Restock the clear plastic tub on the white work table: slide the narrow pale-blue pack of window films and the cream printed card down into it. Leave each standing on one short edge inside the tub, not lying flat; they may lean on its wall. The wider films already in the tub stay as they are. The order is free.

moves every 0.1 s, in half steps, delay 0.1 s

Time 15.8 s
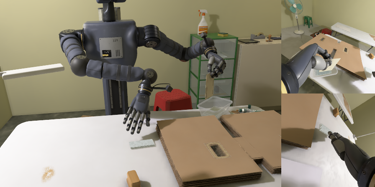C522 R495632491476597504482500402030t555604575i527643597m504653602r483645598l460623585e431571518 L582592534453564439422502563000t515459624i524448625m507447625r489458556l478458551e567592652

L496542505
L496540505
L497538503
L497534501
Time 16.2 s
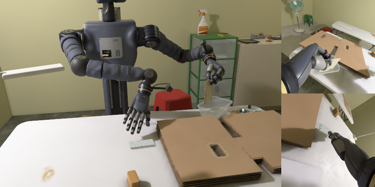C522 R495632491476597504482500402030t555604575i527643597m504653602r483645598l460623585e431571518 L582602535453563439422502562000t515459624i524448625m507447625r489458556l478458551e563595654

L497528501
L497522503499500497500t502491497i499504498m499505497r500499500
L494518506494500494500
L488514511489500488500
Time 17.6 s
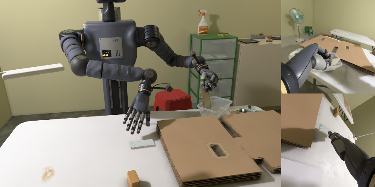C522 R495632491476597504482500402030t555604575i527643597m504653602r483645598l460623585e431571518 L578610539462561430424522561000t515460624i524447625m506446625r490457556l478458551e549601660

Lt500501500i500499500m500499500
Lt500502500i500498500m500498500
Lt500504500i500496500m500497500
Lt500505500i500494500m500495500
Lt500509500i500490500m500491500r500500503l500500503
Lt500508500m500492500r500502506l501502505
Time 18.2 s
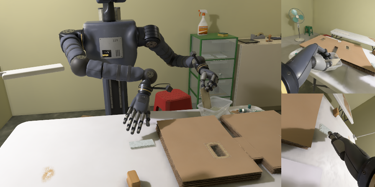C522 R495632491476597504482500402030t555604575i527643597m504653602r483645598l460623585e431571518 L578610539462561430424522561007t515464624i524442625m506442625r490457556l478458551e549601660

Li500494500r500501504l501502506
Lr500502505l501501503
Lr500502503l500500502
Lt500501500r500502503l500500502
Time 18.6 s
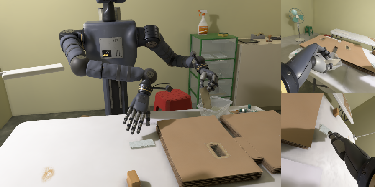C522 R495632491476597504482500402030t555604575i527643597m504653602r483645598l460623585e431571518 L578610539462561430424522561021t515471624i524435625m506435625r490460564l478460557e549601660

Lm500499500r500500502
Lr500500502
hold
R501502496 L500498500t500503500i500497500m500497500l501501501
R509510486e512516508 L497490501
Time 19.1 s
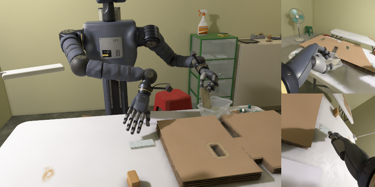C522 R495633491476597504482500402030t555604575i527643597m504653602r483645598l460623585e431571518 L578610539462561430424522561023t515472624i524434625m506434625r490460566l478460559e549601660

R519518477e519528517 L497482503
R520520473e528524518 L497478503
R519520475e526518518 L495474502
R512520485e516520514 L494468504e499506497
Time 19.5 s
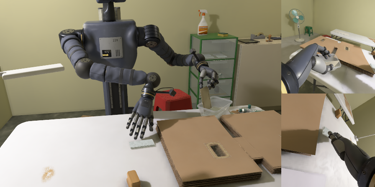C522 R499637485476597505482500402030t555604575i527643597m504653602r483645598l460623585e436576522 L577605539462561430424522561027t515474624i524432625m506432625r490460566l479461559e549600661

R504518495e507520511 L492464506e493516491
R498516499500502500500 L487468506495504496500e488512498
R494512500500500500500 L481474506490510492500e487502508
R480506503500492500500i500499501 L478480507486512491500
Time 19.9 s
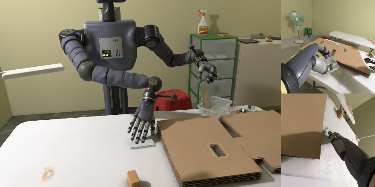C522 R499640485476597504482500402030t555604575i527644596m504654601r483645598l460623585e437579523 L574598541461559429427526563027t515474624i524432625m506432625r490460566l479461559e547602661

R458504506500484500500 L476484507484512490500
R431504510501476498500i500499502e402518465 L470490506485512488500
R413504512503470499500i500499502e380524468 L466492505485512488500
R409502512502466501500 L465496504485512488500
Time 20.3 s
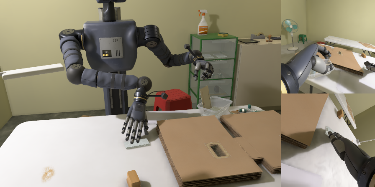C522 R487640486476597499499499400031t555604575i527645595m504654601r483645598l460623585e418582517 L568596542459554427435540565027t515474624i524432625m506432625r490460566l479461559e541604663

R411502513502466501500m500498502 L465500504485514488500
R412502516504466501500 L463504504486514491500
R414502521504466501500 L460506505486512491500
R419502526504466501500e392480505 L456510504485512488500
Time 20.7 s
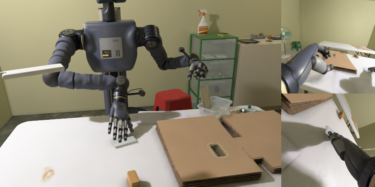C522 R466640490477597492529499404031t555604575i527645596m504654601r483645598l460623585e392581515 L559596543456549425446553566027t515474624i524432625m506432625r490460566l479461559e532609662

R425502531504466501500m500498502e401478510 L454514503485514488500e452520492
R434504536504466501500e410480515 L453516502485514488500e454518492
R444504540502466501500i500498502 L452520504487512489500e446524485
R449504542502466501500m500498503 L448520503487512489500e439526481
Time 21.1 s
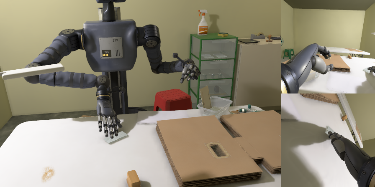C522 R454640497480597487550498413030t555604575i526644596m504653602r483645598l460623585e372577518 L549599544453545424456563564027t515474624i524432625m506432625r490460566l479461559e520615659

R454502541504466501500 L444522502485514488500e444518485
R458502540504466501500i500497503m501498503 L446524502485514488500e460504499
R463504538502466501500i501497503 L446526502486512491500e476490513
R467504539503466503500 L446526502488512492500e486486516
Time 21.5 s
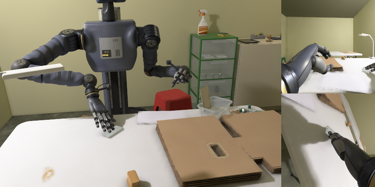C522 R445640505484597482570498429030t555604575i526643597m503653602r483645598l460623585e357573524 L537604544449540424468573560027t515474624i524432625m506432625r490460566l479461559e510616658

R470502538503466503500m502499501 L446528502489512490500e482492509
R472504537504466501500i501497503 L446528502489510490500e485492507
R474504538502466501500 L447528500488510492500e485494507
R477502536501466503500 L446528502488510492500e494494506
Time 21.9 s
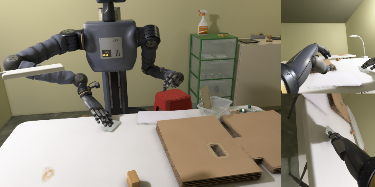C522 R439640514490597478588498452029t555604575i526643597m504653602r483645598l460623585e347569530 L523611545445536424479582554027t515474624i524432625m506432625r490460566l479461559e506614660

R479504535503466503500i501498503 L446528502489510490500e494494506
R482504534503466503500 L447528500489510490500e502494507
R484504535501468503500 L447528500490510492500e514492509
R485504542501478503500 L446528502490510492500e513496507
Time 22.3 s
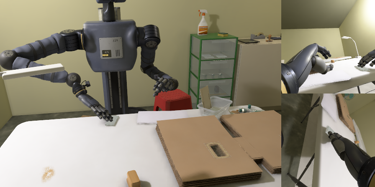C522 R436640521495597476596498474030t555604575i526644597m504653602r483645598l460623585e340564535 L511617545442533425488587548027t515474624i524432625m506432625r490460566l479461559e506613662

R489502549503488503500 L446528502490510492500e512498502
R492504546 L445526500490510492500e511500500
R494502534501498503500i502498502 L445526500490510492500e515502499
R496496518 L445526500490510492500e514504496
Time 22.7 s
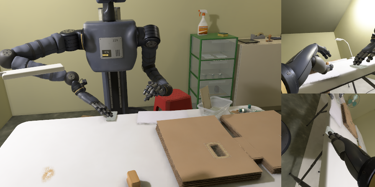C522 R434640529496597476597499477029t555604575i527643598m505653602r483645598l460623585e338565539 L498623545439531427497591541027t515474624i524432625m506432625r490460566l479461559e509613662

R498490506i502498502 L446526502490510492500e517504495
R501480503 L446524502490508492500e517506493
R496470494i500501499m499501499 L444524502490508492500e520508492
R475462470i499502498 L444524502490510492500e517510489
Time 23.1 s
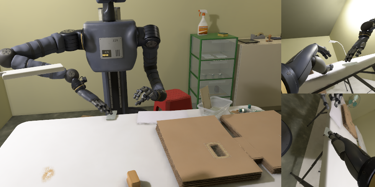C522 R433635528495597476597500477029t555604575i528642599m505653602r483645598l460623585e337562539 L486628546436528429504594534027t515474624i524432625m506432625r490460566l479461559e512614660

R455458448 L444522502490510492500e509512486
R446464436 L442520501490508492500e514512486
R445472434e466466548 L442520503491508490500e510512484
R444478431e471482545 L444520503491510490500e497514484
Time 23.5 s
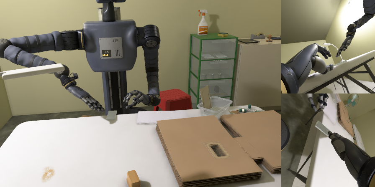C522 R423628516495597476597500477030t555604575i527643597m504654602r483645598l460623585e329552549 L475632546434527430511596527027t515474624i524432625m506432625r490460566l479461559e514617657

R442482431e478486539 L444518502490510492500e504514482
R439484432e482496532 L442516501492508493500e512514479
R445488438 L448514503492508493500e504512482
R468494463 L470510502e498508489
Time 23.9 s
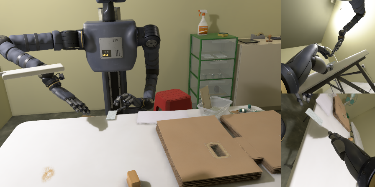C522 R410625501495597477597500477030t555604575i527643597m504654602r483645598l460623585e325550556 L462636547431526433518597519027t515474624i524432625m506432625r490460566l479461559e514620653

hold
hold
L502498501
hold
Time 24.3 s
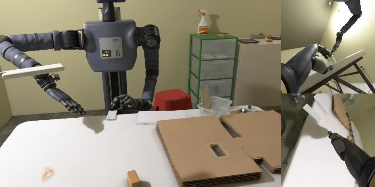C522 R409624500495597477597500477030t555604575i527643597m504654602r483645598l460623585e325550556 L461636547430526433519597518027t515474624i524432625m506432625r490460566l479461559e514620653

hold
hold
hold
L498498487500490500500
L495498473500482500500
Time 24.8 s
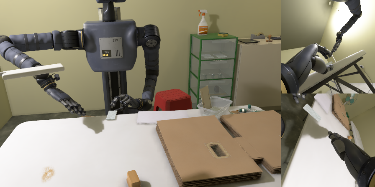C522 R409624500494597477597500477030t555604575i527643597m504654602r483645598l460623585e325550556 L461636546432526431518597519027t515474624i524432625m506432625r490460566l479461559e512620653

L492500468500478500500
L494500468500478500500
L497500471500486500500
L502500475
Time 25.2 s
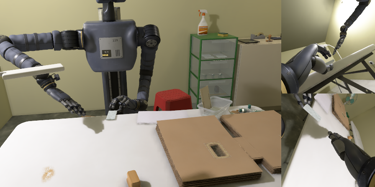C522 R409624500495597477597500477030t555604575i527643597m504654602r483645598l460623585e325550556 L460636539443526422515597521027t515474624i524432625m506432625r490460566l479461559e503620652

L503500484
hold
hold
Lt500496500i500503500m500503500
Li500504500m500504500
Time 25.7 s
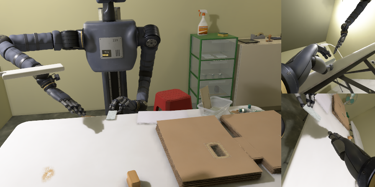C522 R409624500495597477597500477030t555604575i527643597m504654602r483645598l460623585e325550556 L460636537443526422515597521026t515474624i524432625m506432625r490460566l479461559e503621650

Lt500496500
Lt500496500i500504500m500504500
Li500504500m500504500
Lt500497500i500504500
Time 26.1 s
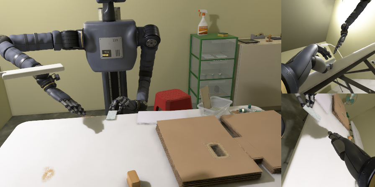C522 R409624500494597477597500477030t555604575i527643597m504654602r483645598l460623585e325550556 L460636537443526422515597521017t515469624i524437625m506437625r490460566l479461559e503621650

Lt500497500i500504500m500504500
Lt500497500i500504500m500504500
Lt500496500i500504500m500504500
Lt500496500i500504500m500504500
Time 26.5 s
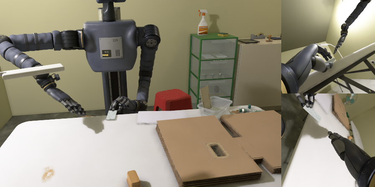C522 R409624500494597477597500477030t555604575i527643597m504654602r483645598l460623585e325550556 L460636537443526422515597521008t515466624i524442625m506442625r490460566l479461559e503621650

Lt500496500i500505500m500504500
Lt500501500i499500500m500504500
Lt500496498i499501499m500500499
Lt501491497i499502499m500501499r500499498l500500498
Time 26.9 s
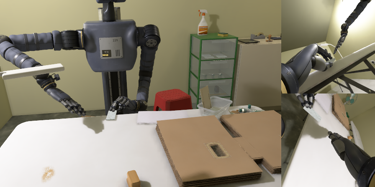C522 R409624500494597477597500477030t555604575i527643597m504654602r483645598l460623585e325550556 L460636537443526422515597521007t515467625i524444626m506445625r490460566l479461559e503621650

Lt501486496i499505498m500503498r500500497
Lt501488497l501500497
L500498500t501490497i499506498m500505498r500500497
L500492500r500500497l501499498
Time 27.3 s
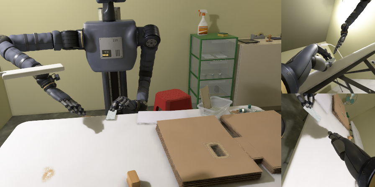C522 R409624500494597477597500477030t555604575i527643597m504654602r483645598l460623585e325550556 L460636537443526422515597521005t515463624i524444625m506444625r490460563l479461557e503621650

L500484500l500500498
L501470496r500500497l500500498e513500505
L501458490e517502500
L502450475r500499497l500499498e517510489
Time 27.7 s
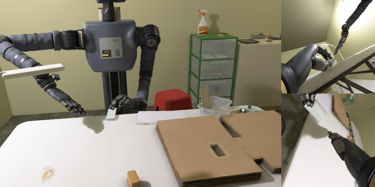C522 R409624500494597477597500477030t555604575i527643597m504654602r483645598l460623585e325550556 L460631536443526422515596521004t515463624i524444625m507444625r490460560l479461554e505621651

L504450465e518516479
L504468476
Lm499506497r500499498l500499498
hold
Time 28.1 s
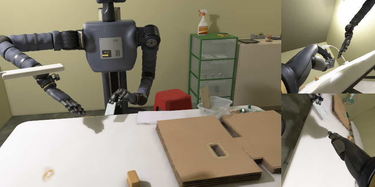C522 R409624500494597477597500477030t555604575i527643597m504654602r483645598l460623585e325550556 L461623531443526422516596521004t515463624i524444625m507444625r490459558l478460553e508624648

hold
Lr500498499
hold
hold
L500502500
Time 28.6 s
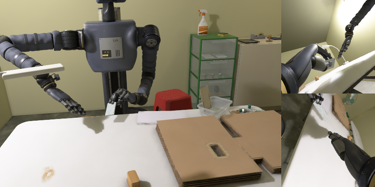C522 R409624500494597477597500477030t555604575i527643597m504654602r483645598l460623585e325550556 L461623531443526422515597521004t515463624i524444625m506444625r490457556l478459551e507623648

hold
hold
hold
L541492487499498496500
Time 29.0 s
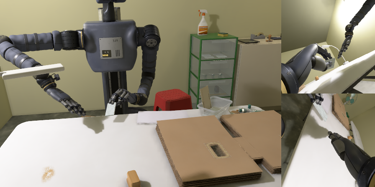C522 R409624500494597477597500477030t555604575i527643597m504654602r483645598l460623585e325550556 L461624531443526422515597521004t515463624i524444625m506444625r490457556l478459551e507624648

L579484475501498492500
L595480472503498491500e583506482
L595480472505496491500e584500485
L592478473507494492500e579494486
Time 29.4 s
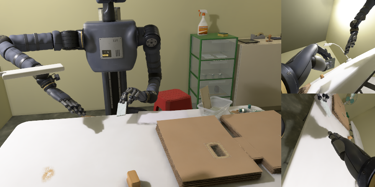C522 R409624500494597477597500477030t555604575i527643597m504654602r483645598l460623585e325550556 L480620525446532422521595524004t516463624i524444625m506444625r490457556l478459551e523625644

L592474475508494494500e579488486
L591472477508494494500e581482486
L591470477510494497500e581478486
L591468477511492498500e581470488
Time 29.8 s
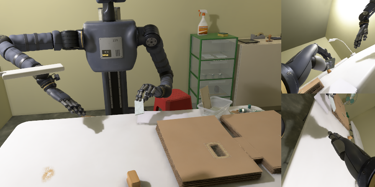C522 R409624500494597477597500477030t555604575i527643597m504654602r483645598l460623585e325550556 L501614519451539422524592531004t516463624i524444625m506444625r490457556l478459551e542621641

L590468479513492498500e580462490
L590466481515490501500e579454492
L589466483516490503500e579446494
L590464485517490506500
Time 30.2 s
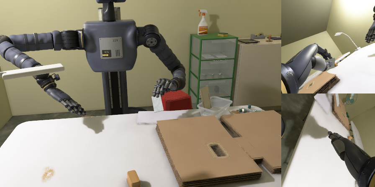C522 R409624500495597477597500477030t555604575i527643597m504654602r483645598l460623585e325550556 L523606515456549425520587545004t516463624i524444625m506444625r490457556l478459551e560610638

L592464486519488507500t501492497i498507497r499500500
L591464488523486508500e563428501
L591464489524484511500e556424503
L587466493525482513500e554414504
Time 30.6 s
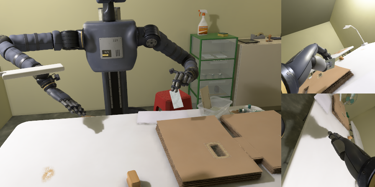C522 R409624500495597477597500477030t555604575i527643597m504654602r483645598l460623585e325550556 L541599512459558429511580559004t515464624i523445625m506445625r490457556l478459551e574594638

L584470496526480516500e547408504
L577474497526480516500e539408505
L570476499524482515500e531412502
L557482501521482514500e523420502
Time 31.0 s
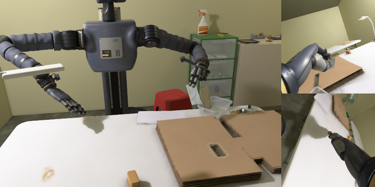C522 R409624500495597477597500477030t555604575i527643597m504654602r483645598l460623585e325550556 L559594512462567436493567574004t515464624i523445625m506445625r490457556l478459551e583575639

L544488501517484512500e513446500
L541488504517486512500e502478505
L547490506521484514500e499494504
L552492508524480517500e498496506
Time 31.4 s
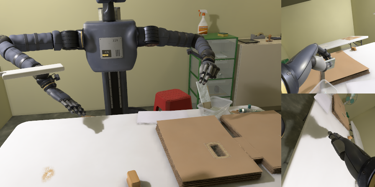C522 R409624500494597477597500477030t555604575i527643597m504654602r483645598l460623585e325550556 L569591513462572442478554581004t515464624i523445625m506445625r490457556l478459551e585568640

L552494510524478517500e499496504
L550498509524476517500e499502502
L545500510524476517500e499512497
L542502513522476516500e498512499
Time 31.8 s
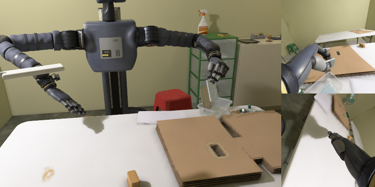C522 R409624500494597477597500477030t555604575i527643597m504654602r483645598l460623585e325550556 L580591515462577449458535584004t515464624i523445625m506445625r490457556l478459551e584568640

L542504515522476516500e499512497
L538506513523478514500e501516492
L533510514523478514500e502514488
L533512516523476514500e502512488
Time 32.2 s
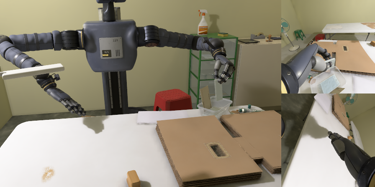C522 R409624500494597477597500477030t555604575i527643597m504654602r483645598l460623585e325550556 L588593518461581455441515579004t515464624i523445625m506445625r490457556l478459551e584571638

L533514516523476514500e503512486
L529514514521480514500e503512484
L516508508512488508500
hold
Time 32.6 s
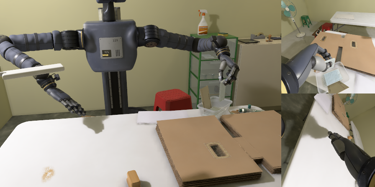C522 R409624500494597477597500477030t555604575i527643597m504654602r483645598l460623585e325550556 L594596521460583461429499570004t515464624i523445625m506445625r490457556l478459551e585574636

hold
hold
hold
L500516500503500499500e498510499
L501532498503498499500e495522496
